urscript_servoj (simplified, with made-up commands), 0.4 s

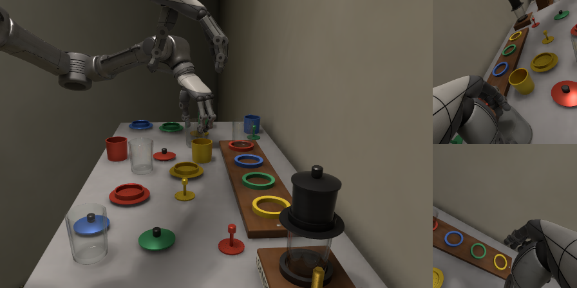R joints 95 26 -62 87 -120 94 -104, 614 102 271, 0 0 -100, 100 0 0, 104, tips 9 -10 133, 25 112 135, 7 113 135, -11 113 131. L joints 17 59 -8 110 72 -72 -12, 596 412 62, -1 0 -100, -77 64 0, 49, tips 13 -17 134, 26 -82 135, 7 -83 135, -11 -43 67. Torso joints 679. Camera 704 -569 344, -4 95 -32, 100 5 2
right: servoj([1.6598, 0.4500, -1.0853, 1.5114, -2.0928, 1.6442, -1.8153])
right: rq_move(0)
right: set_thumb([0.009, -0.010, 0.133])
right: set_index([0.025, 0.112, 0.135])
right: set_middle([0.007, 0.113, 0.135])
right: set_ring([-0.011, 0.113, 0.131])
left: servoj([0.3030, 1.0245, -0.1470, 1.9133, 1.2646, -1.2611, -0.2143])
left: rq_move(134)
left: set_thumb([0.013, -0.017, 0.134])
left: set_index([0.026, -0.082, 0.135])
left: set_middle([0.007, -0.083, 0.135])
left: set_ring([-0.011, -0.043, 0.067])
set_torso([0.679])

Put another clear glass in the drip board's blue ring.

right: servoj([1.6595, 0.4508, -1.0852, 1.5125, -2.0928, 1.6442, -1.8149])
left: servoj([0.3268, 1.0409, -0.1396, 1.9270, 1.2829, -1.2843, -0.1902])
left: rq_move(171)
left: set_thumb([0.014, -0.030, 0.132])
left: set_index([0.025, -0.075, 0.134])
left: set_middle([0.007, -0.075, 0.133])
left: set_ring([-0.011, -0.044, 0.063])
